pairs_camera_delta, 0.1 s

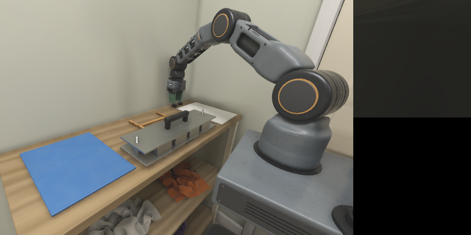R -6 -100 902, -7 92 38, 65 -25 72, 44. Base. Camera 1164, 7 -92 -38

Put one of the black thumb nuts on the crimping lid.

position x=-4 y=+21 z=+12 rotation rx=+0.1 ry=+0.0 rz=+0.1 | base forward=+0 left=+0 turn_left=+0.0
